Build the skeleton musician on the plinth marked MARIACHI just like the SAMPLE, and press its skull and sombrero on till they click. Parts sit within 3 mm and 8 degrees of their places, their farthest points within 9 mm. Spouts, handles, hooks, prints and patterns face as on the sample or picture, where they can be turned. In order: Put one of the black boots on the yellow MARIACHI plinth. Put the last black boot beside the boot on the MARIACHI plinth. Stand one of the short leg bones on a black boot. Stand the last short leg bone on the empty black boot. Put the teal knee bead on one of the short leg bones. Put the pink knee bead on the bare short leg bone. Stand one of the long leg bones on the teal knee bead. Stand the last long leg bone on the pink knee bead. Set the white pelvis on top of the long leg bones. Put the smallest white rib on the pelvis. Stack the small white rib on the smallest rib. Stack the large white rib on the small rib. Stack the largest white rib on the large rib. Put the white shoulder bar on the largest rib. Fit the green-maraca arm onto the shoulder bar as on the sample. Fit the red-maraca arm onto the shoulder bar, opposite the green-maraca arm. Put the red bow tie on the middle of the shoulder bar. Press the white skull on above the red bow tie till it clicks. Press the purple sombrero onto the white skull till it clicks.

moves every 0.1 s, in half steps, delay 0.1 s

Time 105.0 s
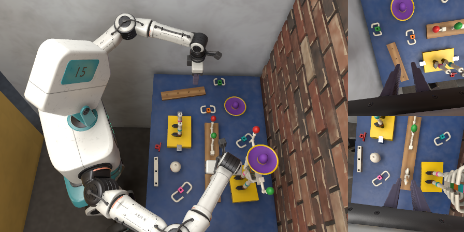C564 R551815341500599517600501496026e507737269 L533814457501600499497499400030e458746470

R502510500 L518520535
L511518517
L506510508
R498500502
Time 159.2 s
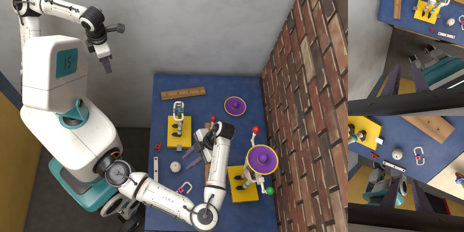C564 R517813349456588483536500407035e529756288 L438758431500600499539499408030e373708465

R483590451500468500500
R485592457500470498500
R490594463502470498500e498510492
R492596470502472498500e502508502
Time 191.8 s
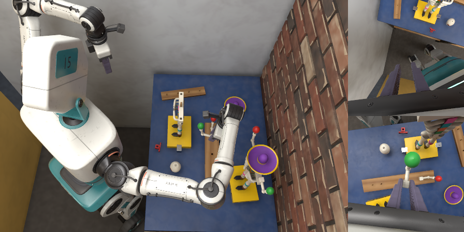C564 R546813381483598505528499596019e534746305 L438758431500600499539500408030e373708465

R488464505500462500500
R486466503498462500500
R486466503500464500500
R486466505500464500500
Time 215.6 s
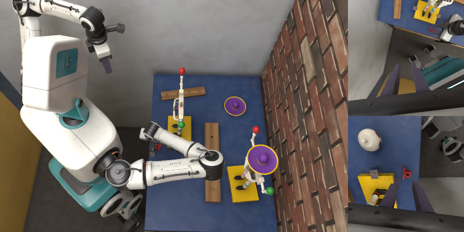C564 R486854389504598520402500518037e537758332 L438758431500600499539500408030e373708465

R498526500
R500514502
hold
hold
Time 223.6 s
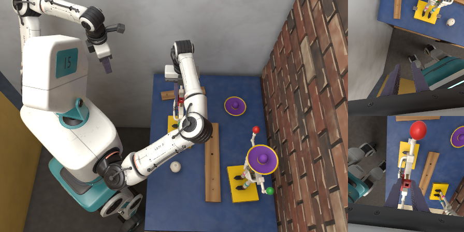C564 R512785409500598478600500498025e521720349 L438758431500600499539500408030e373708465

R500516500
R500516500
R500518500
R500526500
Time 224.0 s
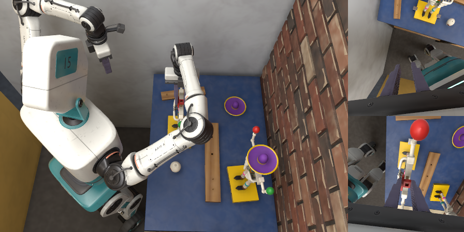C564 R512788409500598478600500498025e522721349 L438758431500600499539500408030e373708465

R500532500
R500526500
R500516500
R500508500
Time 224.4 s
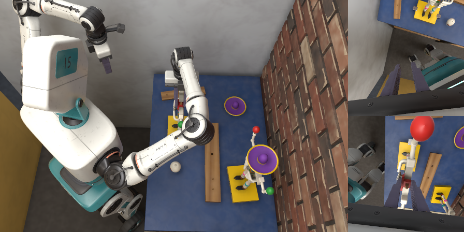C564 R512794409499598478600500498025e523723350 L438758431500600499539500408030e373708465

hold
hold
R500500500500500500512
hold
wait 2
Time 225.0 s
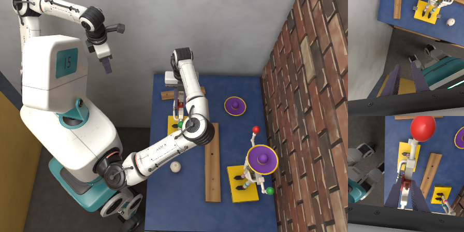C564 R512795409500598478600500498035e523724350 L438758431500600499539500408030e373708465

hold
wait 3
R502488500
R500472500
R500450500
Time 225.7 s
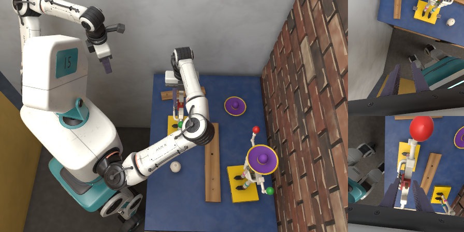C564 R512793409499598478600500498037e523723350 L438758431500600499539500408030e373708465

R502432500502496500500
R512418493506484500500e487468479
R525412486510474499500
R542418473514470501500
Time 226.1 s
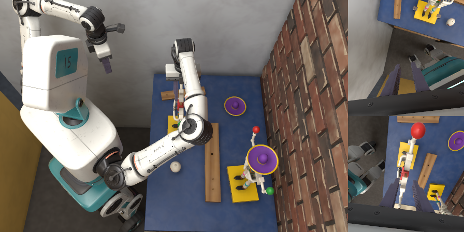C564 R514777408501598482600500506037e521718347 L438758431500600499539500408030e373708465

R556432463514468503500e508484435
R563452454512466503500e508486427
R561472446512466503500e515504423
R556492438512468503500e523526416
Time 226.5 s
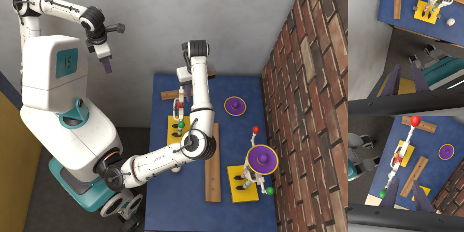C564 R527764398502600494594500533037e523715329 L438758431500600499539499408030e373708465

R550510435512468505500e525538414
R536528436512468507500
R520542437512468507529
R502552442513466509500
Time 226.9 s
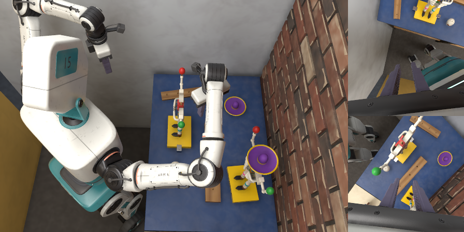C564 R535768386498600504585500552037e527722315 L438758431500600499539499408030e373708465

R489560447513466509500
R477564455511468511500
R470564460509470511500
R464566466509468513500
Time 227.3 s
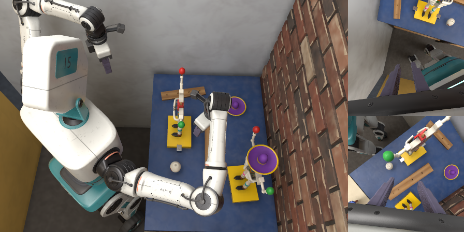C564 R531783374488598512567500574066e529739295 L438758431500600499539499408030e373708465

R460568470509468513500
R458568474509468513500
R456568477509468515500
R457572481507470518500
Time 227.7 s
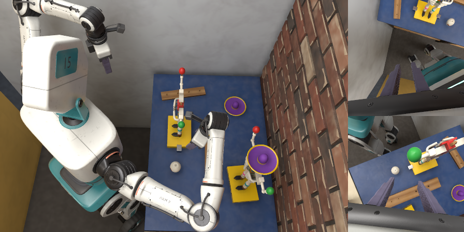C564 R523796368476596514550499587066e527747287 L438758431500600499539499408030e373708465

R459574482507470516500
R461576482507468516500
R461578484505468518500e500512500
R463580488503470518500e507506510
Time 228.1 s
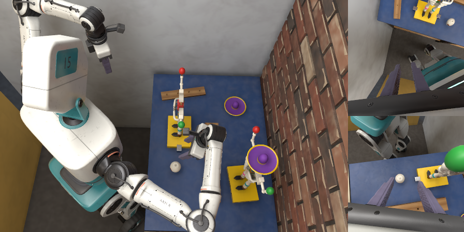C564 R514812364461591512528500596066e526754283 L438758431500600499539500408030e373708465

R469584490503470518500e513506523
R475588489503470518500
R479588491501470516500
R486580493501476512500
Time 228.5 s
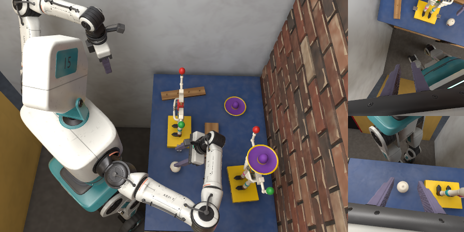C564 R508831362447585503505500600066e528755288 L438758431500600499539500408030e373708465

R492566496501484510500
R498546498500492506500
R500528498
R500512500
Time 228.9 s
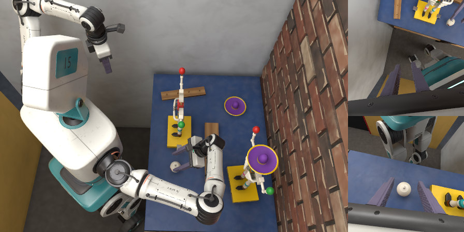C564 R506844361441581497494500600066e532759296 L438758431500600499539500408030e373708464

hold
hold
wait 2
R500514498500498500500
R500528498
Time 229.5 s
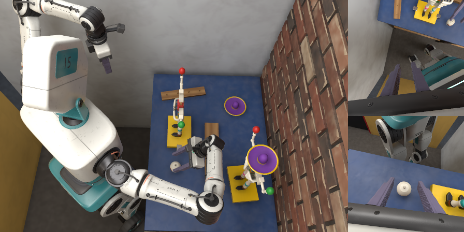C564 R506845361441581497494500600066e533759297 L438758431500600499539500408030e373708465

R500544498
R500554500e507510522
R498556498e507510524
R500550500
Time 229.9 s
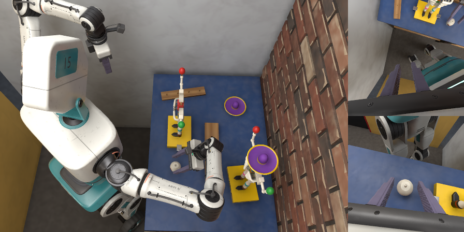C564 R506854361441581496494500600066e534761300 L438758431500600499539500408030e373708465

R500536500
R500520500
R502510500
hold
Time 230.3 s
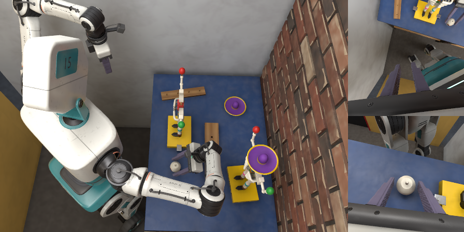C564 R506862361441581496494500600066e534763303 L438758431500600499539500408030e373708464

hold
R500498500500500500460
R500498500500500500460
R500500500500500500460
hold
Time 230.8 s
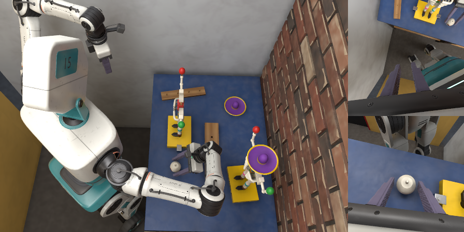C564 R506862361441581496494500600066e535764303 L438758431500600499539500408030e373708464

R500500500500500500460
R500500500500500500490
R500500500500500500490
R500500500500500500490
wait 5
R500486500
R500468500500500498500
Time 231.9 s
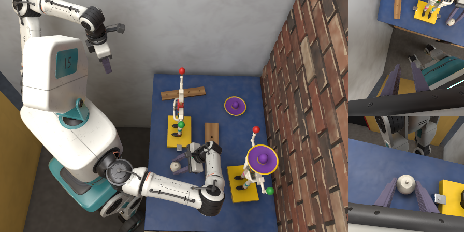C564 R506862361441581496494500600050e534763303 L438758431500600499539500408030e373708464

R502442504
R506418506500500496500
R513404509500500496500
R517402513500500496500e493468484
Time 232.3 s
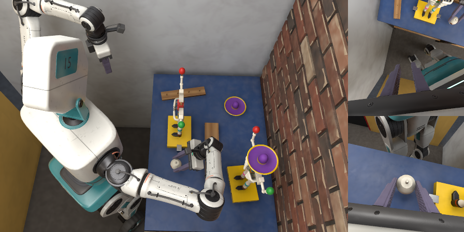C564 R507850362443582497494500600050e533760298 L438758431500600499539500408030e373708464

R523404521500500498500e498466498
R528406526500500498500
R532408532500502498500
R536410536500502498500
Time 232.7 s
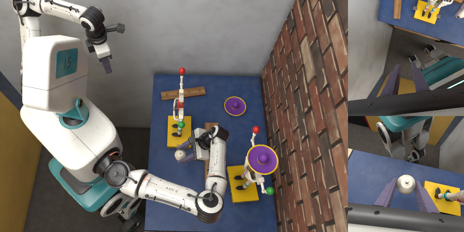C564 R513826367446584497494500600050e532752298 L438758431500600499539500408030e373708464

R536412540500502498500
R537414544
R533414546500504500500e505460548
R529414550500504502500
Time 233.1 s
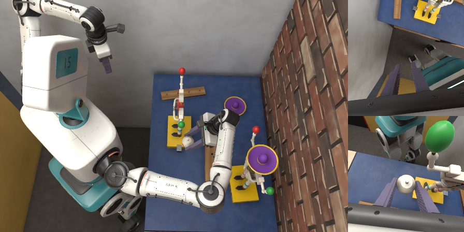C564 R521807376447585498496500600050e534745307 L438758431500600499539500408030e373708464

R519414553500504502500
R510416558500504502500
R494420562500504502500
R478424565500502504500
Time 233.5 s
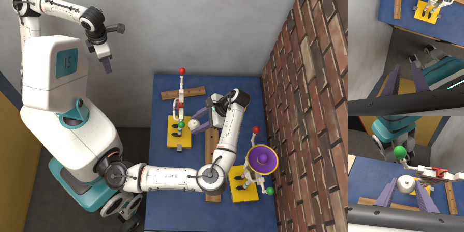C564 R524791386446584499499500600050e534739316 L438758431500600500539500408030e373708464

R464436570500502504500e488466563
R454452571500504506500e488472559
R454476565e489484551
R461494552500502504500
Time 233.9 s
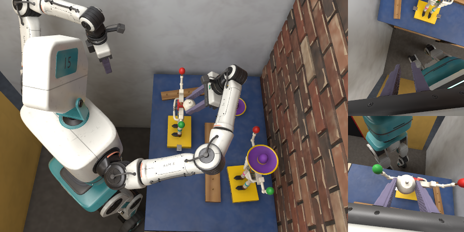C564 R516776403443582500501500600050e531732333 L438758431500600500539500408030e373708464

R474506534
R487512519502502502500
R494510506
hold
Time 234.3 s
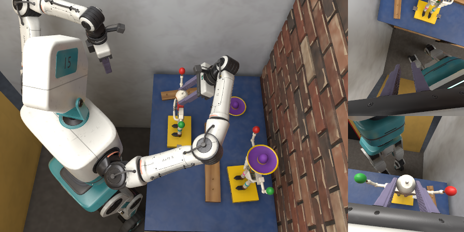C564 R511777409442581501502500600050e531732336 L438758431500600499539500408030e373708464

hold
hold
R502504500
R502510500500502502500
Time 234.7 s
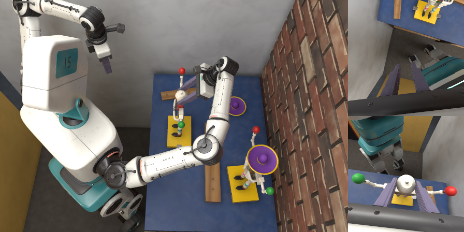C564 R511777409442581502502500600050e531732336 L438758431500600499539500408030e373708464

R502514500
R502514498
R500512500
R500510500
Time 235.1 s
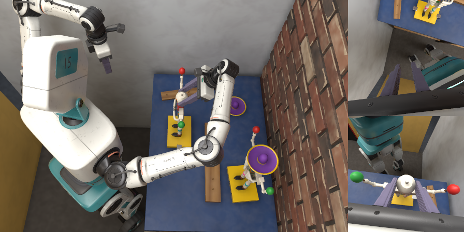C564 R511780409441581502503500600050e532734335 L438758431500600499539500408030e373708464

R500510500
R500510500
R500510500
R500510500
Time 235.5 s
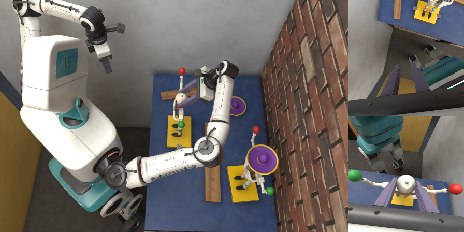C564 R511783409441581502503500600050e532735335 L438758431500600499539500408030e373708464

R500510500
R500506500
R500504500
hold
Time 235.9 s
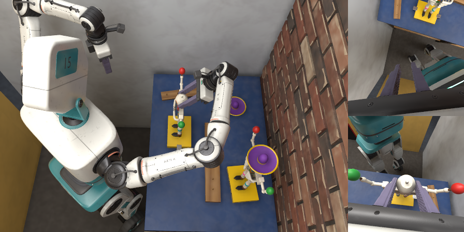C564 R511784409441581502503500600050e532736335 L438758431500600499539500408030e373708464

hold
hold
R500504500
R500510500
R500516500
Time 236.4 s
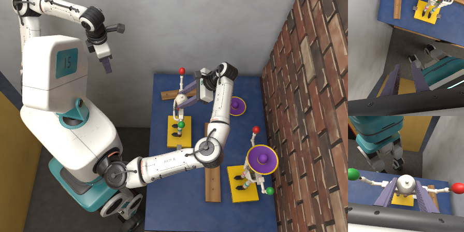C564 R511785409441581502503500600050e532736335 L438758431500600499539500408030e373708464

R500518500
R502522500
R502528500
hold
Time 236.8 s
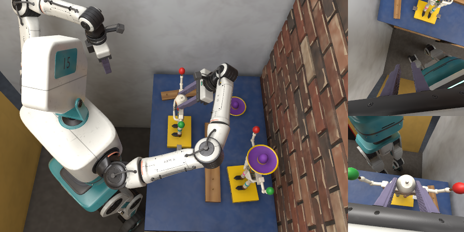C564 R511786409440580502503499600050e533737335 L438758430500600500539500408030e373708465

hold
hold
R504518500
R504510500e498492498
R502500500
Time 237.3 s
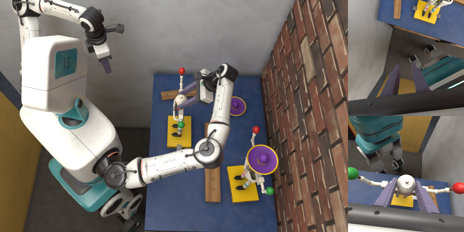C564 R511786409440580503503499600050e533736335 L438758431500600499539500408030e373708465

R502494498
R500492498
hold
hold
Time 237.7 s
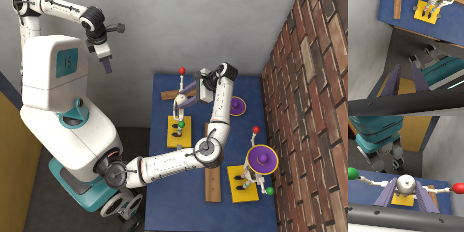C564 R511785409441581502503499600050e532735335 L438758431500600499539500408030e373708465

hold
R500500500
R500502500
R500504500
R500506500
hold
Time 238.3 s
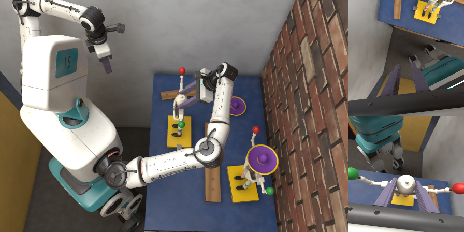C564 R511785409441581502503500600050e532736335 L438758431500600499539500408030e373708465

R500502500500500500516
hold
hold
hold
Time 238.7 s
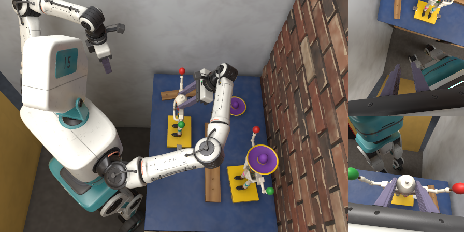C564 R511786409441581502503499600050e533736335 L438758431500600499539500408030e373708465

hold
R500500500
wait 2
R500486500
R500472500
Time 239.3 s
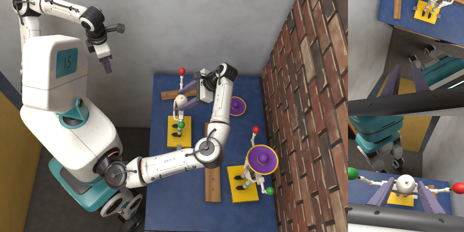C564 R511786409441581502503500600066e533736335 L438758431500600499539500408030e373708465

R500450500
R502434502500502498500
R510434507500508498500
R523442517500514500500e487474515
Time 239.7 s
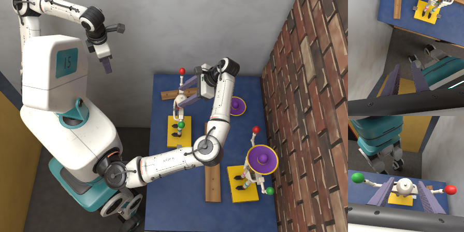C564 R511776409441581503504499600066e531732336 L438758431500600499539500408030e373708465

R548460531500524500500e487482525
R567480546500532500500e488494537
R575500552500536500500
R577512553500536500500
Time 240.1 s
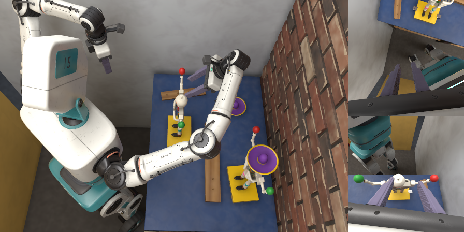C564 R523766417443581514524500597066e528729343 L438758431500600499539500408030e373708464

R575526550500536500500
R569538546500538498500
R565548542500538498500
R560552538502536500483
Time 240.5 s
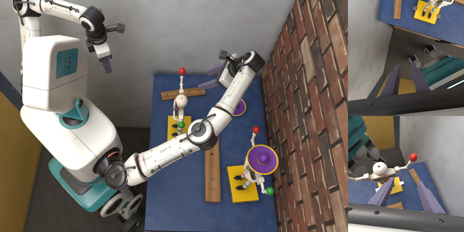C564 R539773427449581529550500587066e528734350 L438758431500600500539500408030e373708464

R558556535502536500500
R556558531502538500500
R554560529502538502500
R552562525502536502500
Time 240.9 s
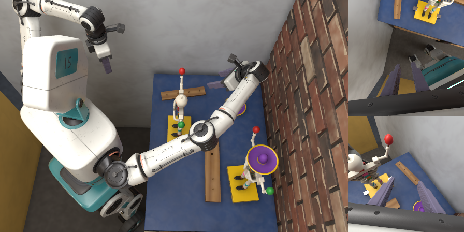C564 R549783434457581541569500572064e529739350 L438758431500600499539500408030e373708464

R552564525504536500500
R551564523504538500500e515522479
R551564521504538502500e509518483
R549564521504536502500e507526488
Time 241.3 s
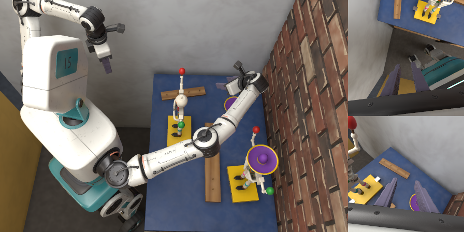C564 R561797439469579553586500551049e532745347 L438758431500600499539500408030e373708464

R551568519504536502500e507532488
R551568517506536500500e507528488
R549570517506536500500
R549572517506536500500
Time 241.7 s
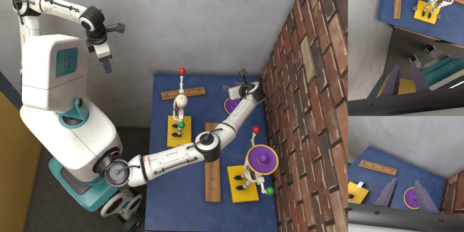C564 R573814444486577563598500522049e534753345 L438758431500600499539500408030e373708465

R549576515508536500500
R545582513508536500500
R541586512508536500500
R537586510508536500500
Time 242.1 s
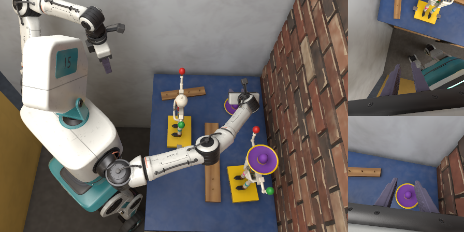C564 R583831447503573568600500495049e534763346 L438758431500600499539500408030e373708464

R526578506506530498500
R516566503504524498500
R508546502504516498500
R504530500502510498500
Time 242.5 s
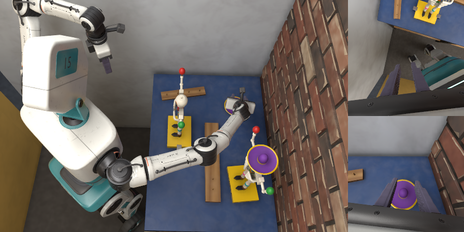C564 R588846448517571569597500476049e533769348 L438758431500600499539500408030e373708464

R502514500
hold
hold
R498508504502500502500
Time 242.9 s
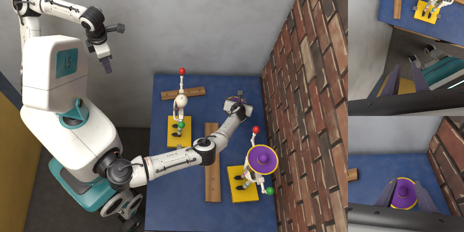C564 R588850448521570569596499472049e532771348 L438758431500600499539500408030e373708464

R496522506
R496540504
R498548502
R500550500
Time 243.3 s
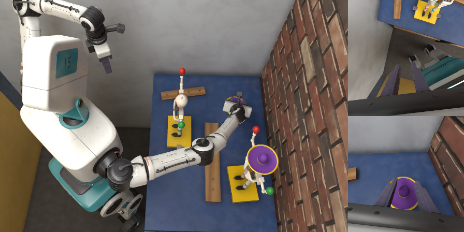C564 R588854449520569569596500472049e531776350 L438758431500600499539500408030e373708464

R502544500
R500532500
R500520500
R500508500
